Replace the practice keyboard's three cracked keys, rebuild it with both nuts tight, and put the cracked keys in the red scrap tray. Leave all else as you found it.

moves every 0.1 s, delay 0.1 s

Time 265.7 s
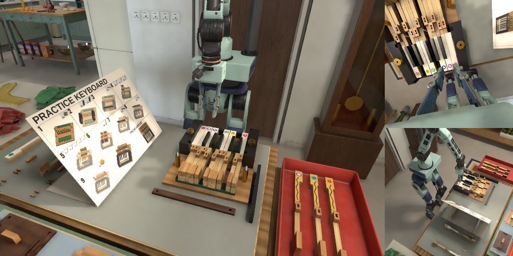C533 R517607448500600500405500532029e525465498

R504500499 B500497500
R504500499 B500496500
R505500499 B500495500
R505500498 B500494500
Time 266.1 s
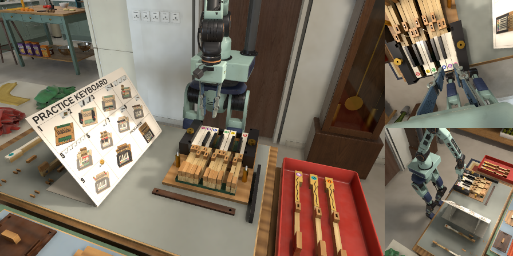C533 R517607449500600500405500532029e524465498

R506500498 B501494500
R506500498 B501493500
R507500497 B500492500
R508500497 B500492500
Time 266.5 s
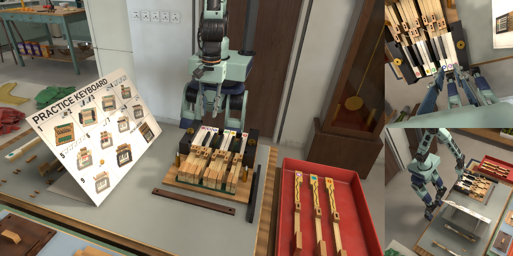C533 R517607448500600500405500532029e522465498

R509500498 B500491500
R509501497 B500491500
R510500497 B500490500
R511500497 B501489500
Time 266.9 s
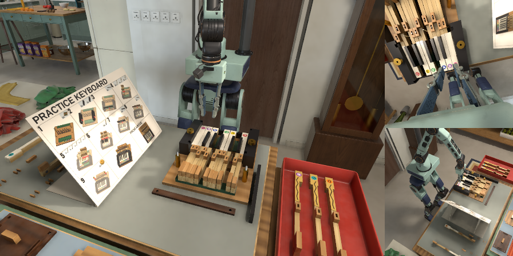C533 R517607449500600500405500532029e521466499

R511500496 B501488500
R511500496 B501488500
R512500496 B500487500
R513500496 B500487500
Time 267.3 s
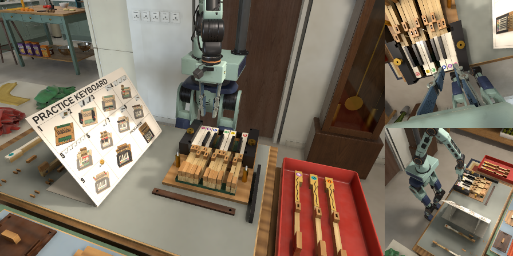C533 R517607448500600500405500532029e517466500

R512500496 B500487500
R513500496 B501486500
R514500496 B501486500
R514500495 B501485500
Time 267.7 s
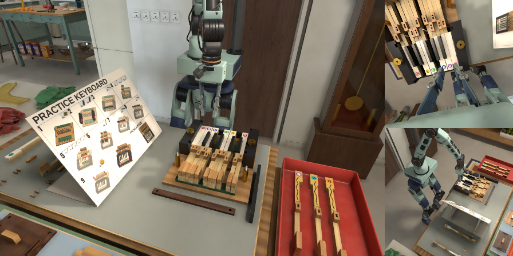C533 R517607449500600500405500532029e514467500

R514500495 B500485500
R515500496 B500484500
R515500496 B501484500
R515500495 B501484500
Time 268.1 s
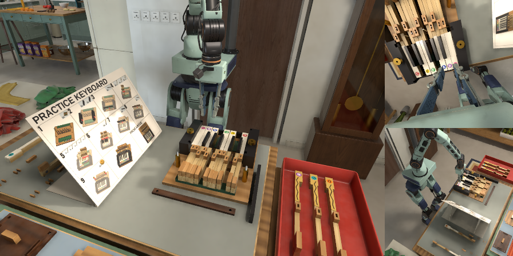C533 R517607449500600500405500532029e510468501

R515500494 B501483500
R516500495 B500483499
R516500495 B500483500
R516500495 B501483500
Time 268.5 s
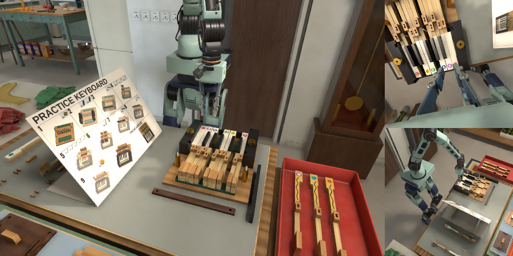C533 R517607449499600500405500532029e506469502

R517500495 B501483500
R516500494 B501483500
R517500494 B500482500
R516500495 B500482500
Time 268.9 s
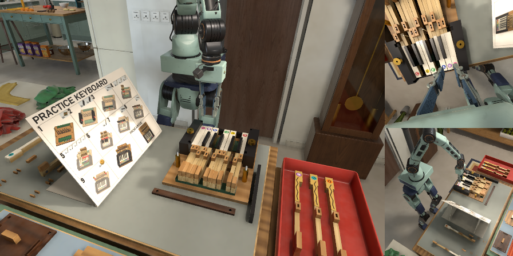C533 R517607449499600500405499532029e503470502

R516500495 B501483500
R516500495 B501483500
R517500494 B501482500
R516500495 B500482500
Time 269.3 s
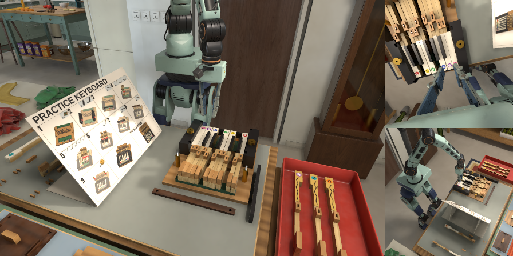C533 R517607449499600500405499532029e499471503

R516500495 B500483500
R516500495 B501483500
R516500495 B501483500
R515500495 B501484500
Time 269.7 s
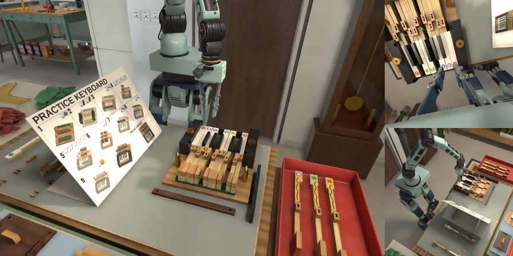C533 R517607449499600500405499532029e495473504

R516500495 B500484500
R516500495 B500484500
R515500495 B501484499
R514500495 B501484499
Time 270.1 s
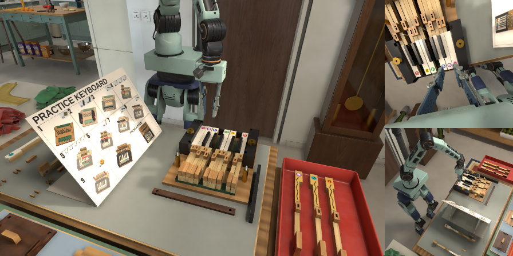C533 R517607449499600500405499532029e492475505

R514500495 B501485500
R514500496 B500485501
R514500496 B500486500
R513500496 B501486500
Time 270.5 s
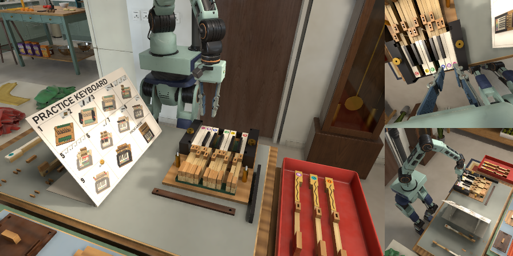C533 R516607449499600500405499532029e489477506

R512500496 B501487500
R512501496 B500487500
R512500496 B500488500
R511500496 B501488500
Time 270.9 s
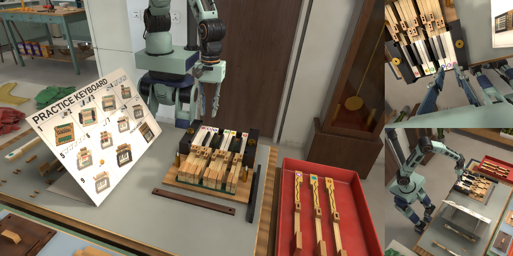C533 R516608449499600500405499532029e485479506

R510500496 B501489500
R509500497 B500490500
R510500498 B500490500
R509500498 B500490500
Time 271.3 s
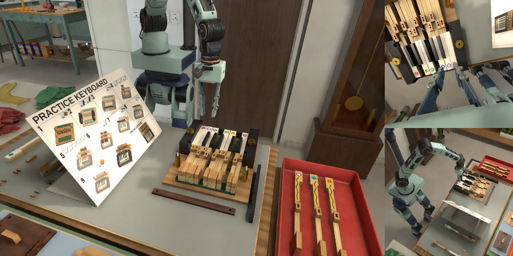C533 R516607449499600500405499532029e483481507

R508500497 B500491500
R507500497 B500492500
R507500498 B501493500
R506500498 B501494500
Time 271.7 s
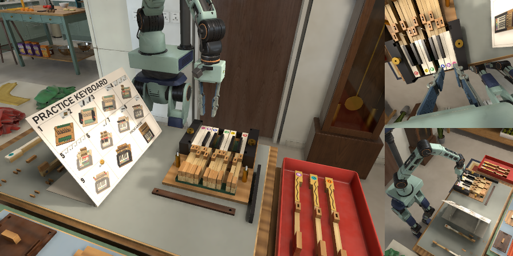C533 R516607449499600500405499532029e482482507

R505500498 B500495500
R505500499 B500495500
R505500499 B500495500
R503500498 B500496500
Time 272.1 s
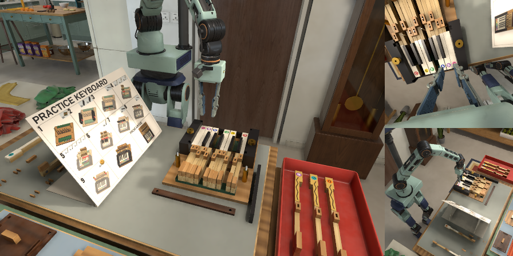C533 R516607449499600500405499532029e480483508

R502500498 B500497500
R502500499
R502500500 B500499500
hold
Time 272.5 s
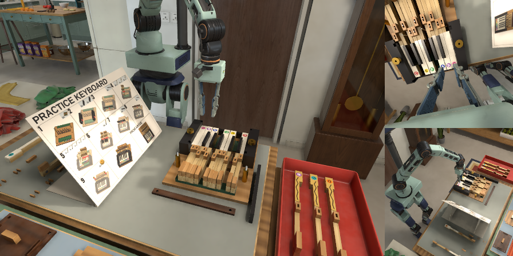C533 R516607449499600500405499532029e480483508

hold
hold
R500485500
R499469500
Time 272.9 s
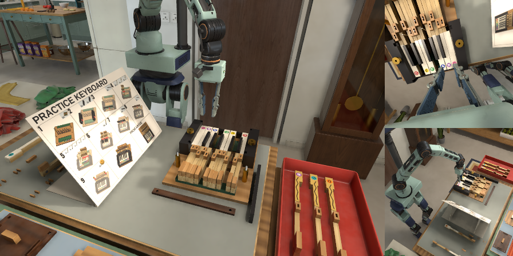C533 R516605449499600500405499532029e479482509

R497455501
R495450503
R493447503
R489447505500500500513
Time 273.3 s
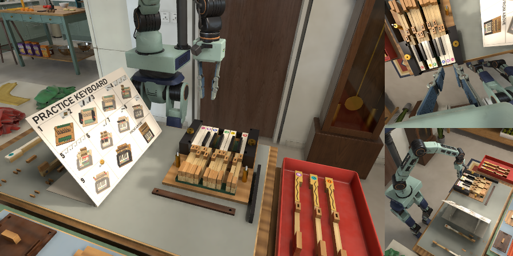C533 R514584450500600499405500532029e474474517

R484449507
R478453510501500501500
R471459513
R464466517
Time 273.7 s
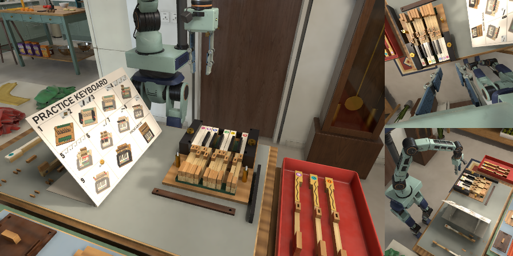C533 R507565453500600499405500532042e468468525

R457478520
R453489521
R450496520
R448499518
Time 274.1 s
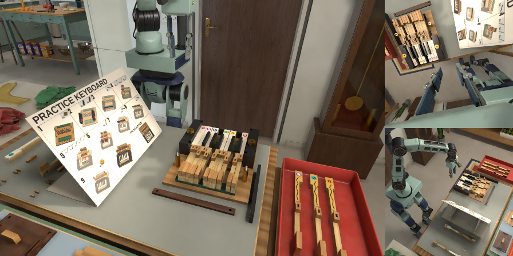C533 R485557463500600499405500532042e456459542

R447500514
R446500510501501501500
R445501506
R446501503
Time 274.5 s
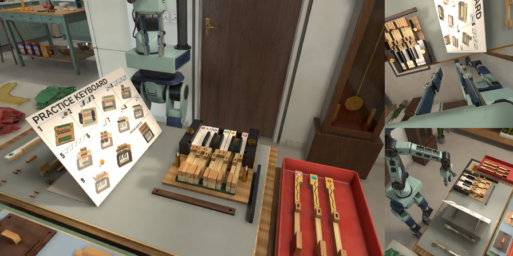C533 R465557468500600500405500533042e452458549

R446500499
R445500496
R446501492
R446503490
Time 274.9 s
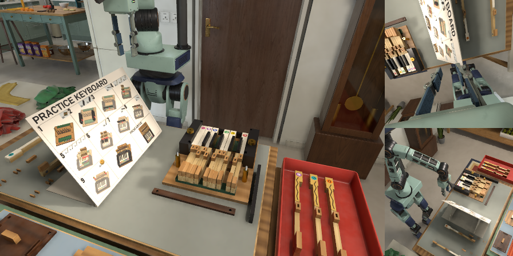C533 R441557467501600500405501533042e449457550

R448509489
R451516489500501501500
R456527490
R462536491
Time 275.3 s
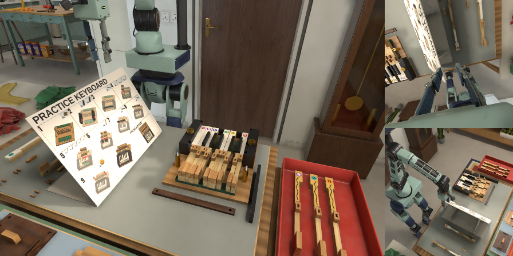C533 R417564462501600501406500533042e444460538

R470543493
R477547495
R483551496
R488552497e493516470
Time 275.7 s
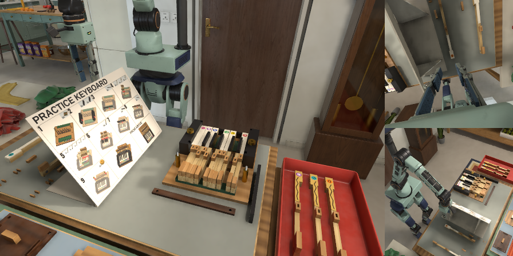C533 R406584460500600501406500533042e439466524

R491554498
R494554498
R496553499499501500500
R498552500
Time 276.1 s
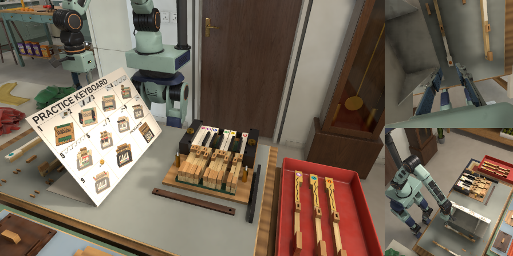C533 R402608459500600501406500534042e435475511

R500543500
R501532500
R501517500
hold
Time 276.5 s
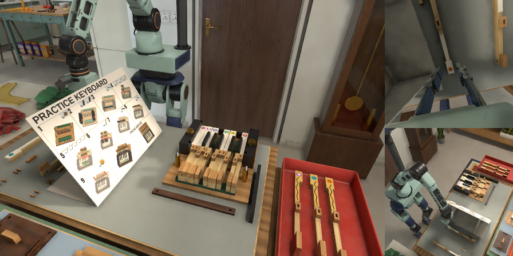C533 R402622459500600501406500534042e431482503

R500500500
hold
R500501500
R500508501
R500515501500501500500
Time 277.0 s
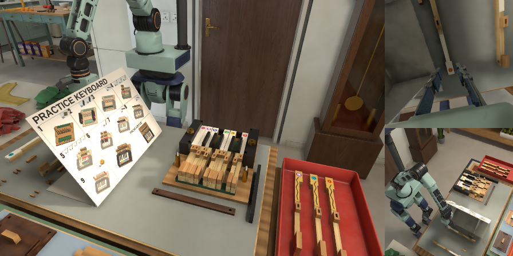C533 R402623459500600500406500534042e431483503

R500518501
R500516501500501500500
R500514500
R500512500
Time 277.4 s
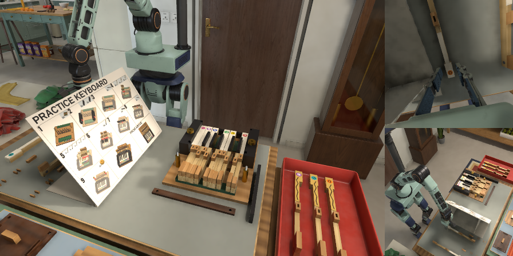C533 R402629460500600500406500535042e429486500

R500508500
hold
hold
R500499500500500500467
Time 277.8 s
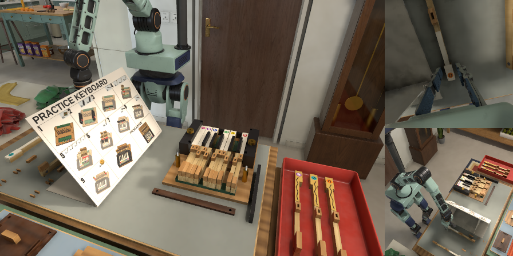C533 R402633460500600500406500535042e428488498

hold
hold
hold
hold
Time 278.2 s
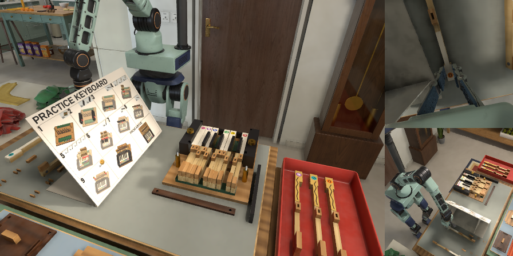C533 R402633460500600500406500535022e428488498

hold
hold
hold
R500486500
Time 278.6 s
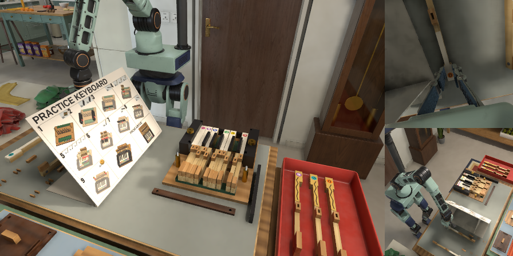C533 R402633460500600500406500535021e428488498

R500470500
R500457500
R500451500
R501447500
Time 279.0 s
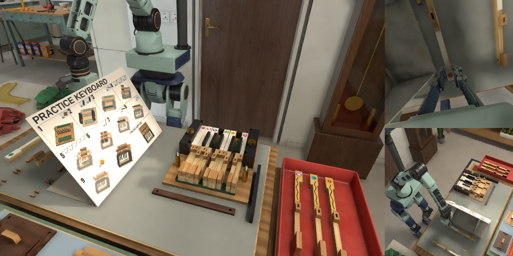C533 R402619460500600500406500535021e431482504

R502445500
R503444500
R504444499
R507445499500499500500
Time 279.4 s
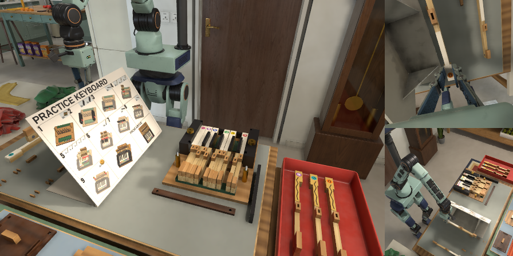C533 R403592460500600500407500536021e438468520

R510446499
R514447499
R519449500
R528453499
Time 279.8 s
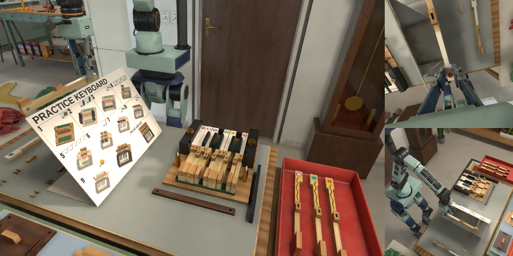C533 R409568460500600500406500535021e442462533

R536461499
R545476498
R553489497500499500500
R556498497
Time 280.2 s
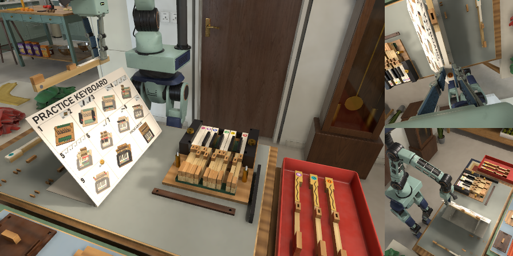C533 R428557459499600500406499535021e447460540

R557500496
R557500494
R556500493
R555500492
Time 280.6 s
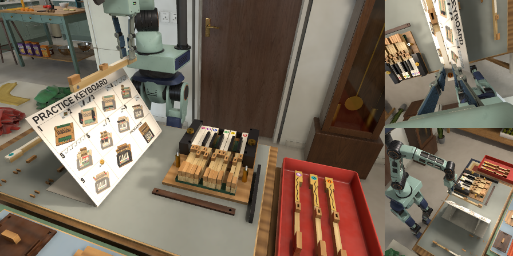C533 R450557457499600500406499534021e450460540

R554500491499499499500
R555500491
R556500490
R555500490e519507485
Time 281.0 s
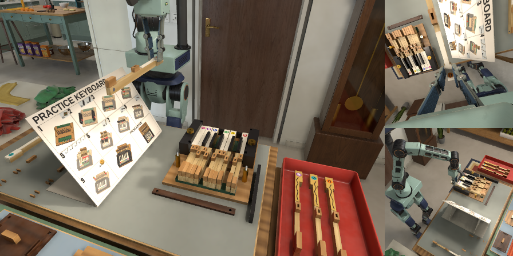C533 R476557452499600500406499534021e457462534

R555500490500499499500e521509483
R555501490
R555502489
R554506489499500499500
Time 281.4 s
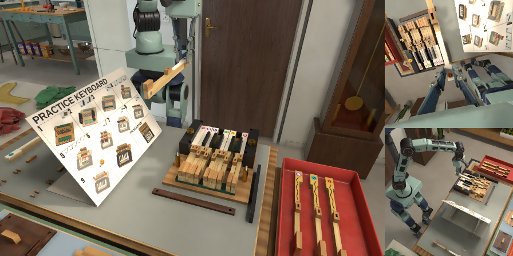C533 R497557448499600501406499533021e464465528

R554510489
R552516490
R550521490
R546529491499499499500
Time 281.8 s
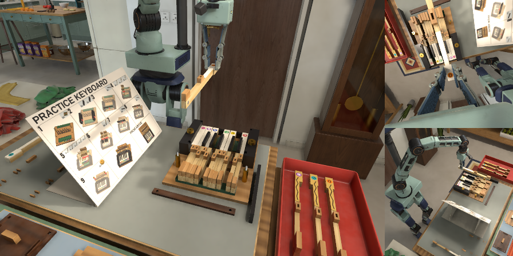C533 R521562444499600501406499533021e475474518

R541535492
R534542493
R529546493
R522550494
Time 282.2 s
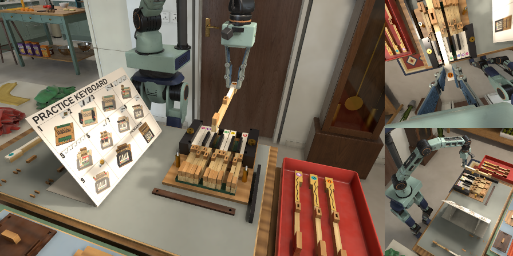C533 R539581440499600501405499532021e489489508

R516552496
R510554498
R506553499
R503546499
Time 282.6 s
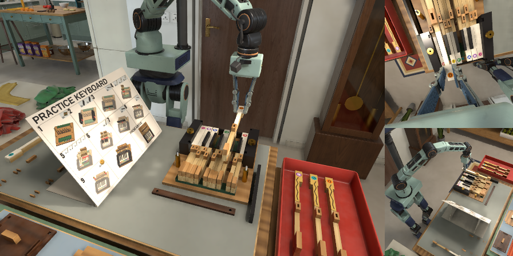C533 R544602439499600500405499532021e494497503

R501536499
R500519500
R500506500
hold
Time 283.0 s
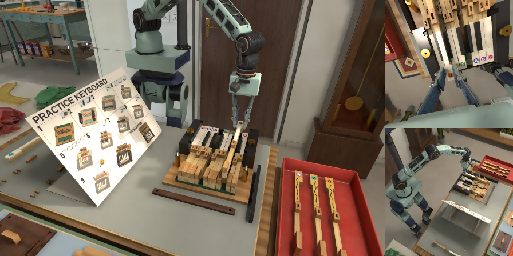C533 R545615439500600500405500532021e497504500

hold
R498504498500499500500
R497506496
R498505497
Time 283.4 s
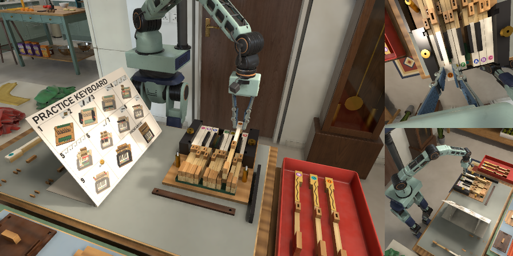C533 R544616438500600500405500531021e497506499

hold
hold
hold
hold
R501502500
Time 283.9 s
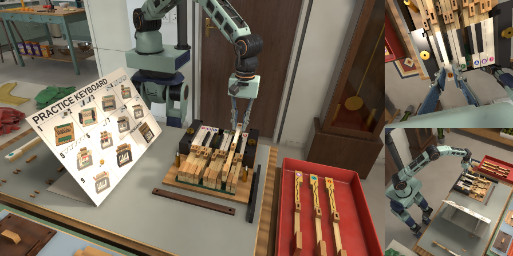C533 R544617438500600500405500531021e497506499

R501504500
R501505500
R500505500
R500505500
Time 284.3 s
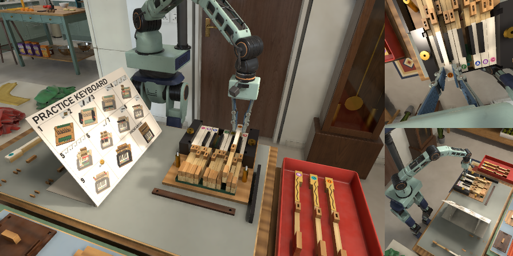C533 R545618438500600500405500531021e497507499

R500505500
R500505500
R500505500
R500505500
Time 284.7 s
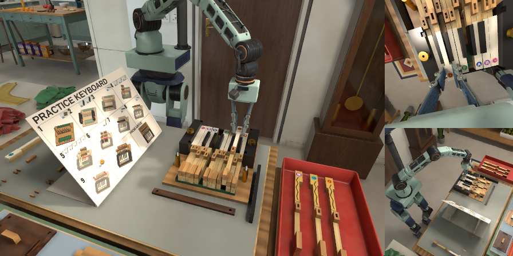C533 R545621438500600500405500531021e498508498

R500505500
R500505500
R500505500
R500505500
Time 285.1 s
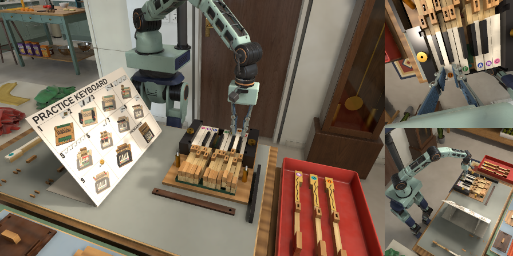C533 R545623438500600500405500531021e498510498

R500506500
R500506500
R500505500
hold
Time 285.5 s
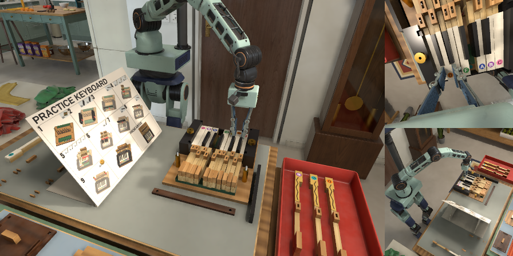C533 R545626438500600500405500531021e498511497

hold
hold
R500500500500500500514
R500500500500500500508
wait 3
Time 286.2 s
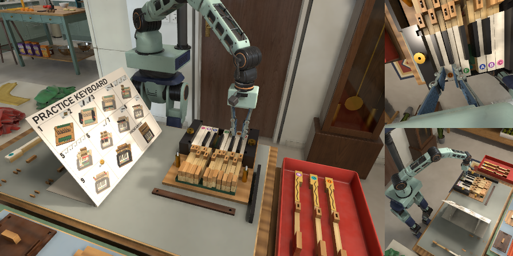C533 R545626438500600500405500531024e498511497

hold
hold
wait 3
R500487500
R500474500
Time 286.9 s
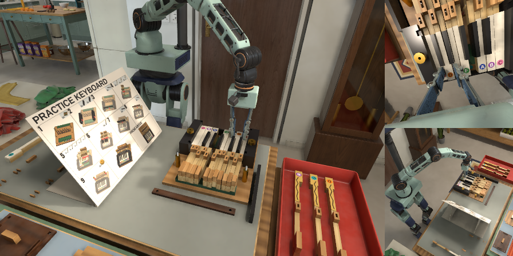C533 R545625438500600500405500531029e498510498

R499463500500503500500
R498458500500506500500
R495452500500509500500
R491448500501512500513
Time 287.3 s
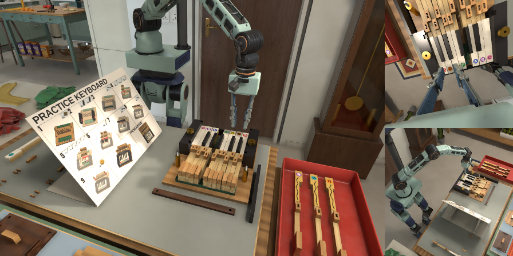C533 R544608438500600500407500537029e495500502

R484448499501515500500
R478450498501516500500
R471454498501516500500
R465458497501517500500
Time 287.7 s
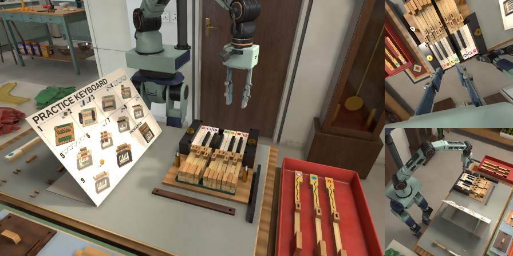C533 R538589437501600500416501554042e490491506

R459464496501517500500
R454469496501518500500
R451475497501519500500
R450480496501519500500
